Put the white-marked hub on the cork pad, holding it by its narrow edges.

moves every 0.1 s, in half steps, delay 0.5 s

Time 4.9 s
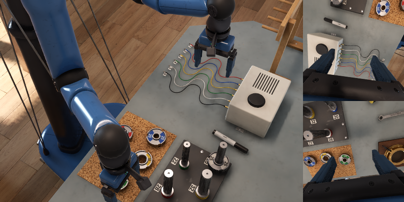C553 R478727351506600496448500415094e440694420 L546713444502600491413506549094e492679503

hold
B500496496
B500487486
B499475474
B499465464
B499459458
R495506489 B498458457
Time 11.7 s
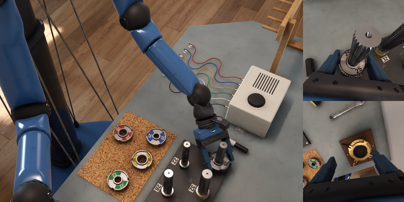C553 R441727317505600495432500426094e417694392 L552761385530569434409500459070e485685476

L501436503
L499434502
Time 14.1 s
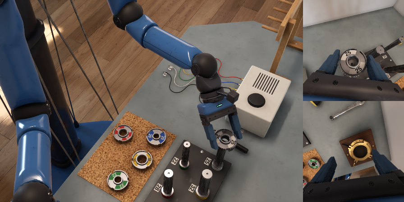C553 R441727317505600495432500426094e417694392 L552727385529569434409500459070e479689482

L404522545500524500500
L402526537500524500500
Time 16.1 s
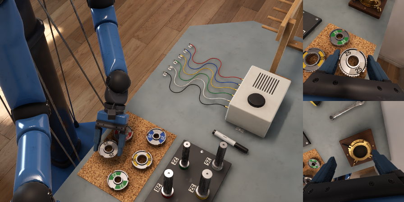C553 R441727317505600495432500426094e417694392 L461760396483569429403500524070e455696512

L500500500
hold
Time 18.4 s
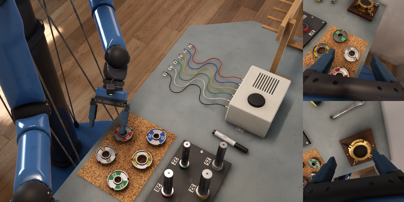C553 R441727317505600495432500426094e417694392 L461745409483569429403500524094e450694526

hold
hold
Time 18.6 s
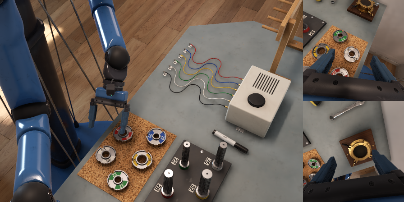C553 R441727317505600495432500426094e417694392 L461745408482569429403500524094e450694526

hold
hold
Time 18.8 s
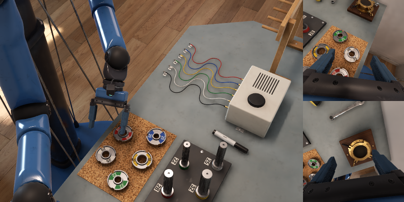C553 R441727317505600495432500426094e417694392 L461745408482569429403500524094e450694526

hold
hold
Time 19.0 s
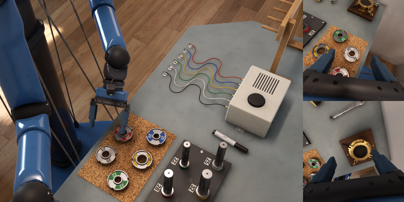C553 R441727317505600495432500426094e417694392 L461745409482569429403500524094e450694526

hold
hold
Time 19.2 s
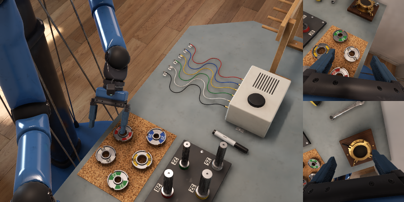C553 R441727317505600495432500426094e417694392 L461745408482569429403500524094e450694526

hold
hold
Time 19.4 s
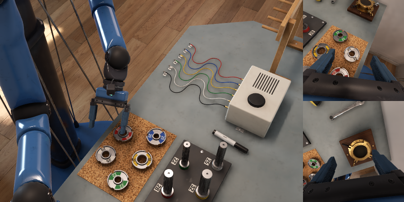C553 R441727317505600495432500426094e417694392 L461745408482569429403500524094e450694526

hold
hold
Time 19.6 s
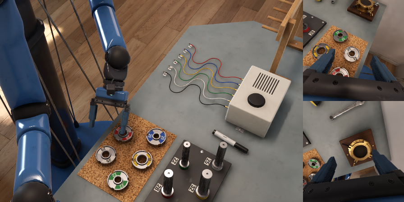C553 R441727317505600495432500426094e417694392 L461745408482569429403500524094e450694526

done
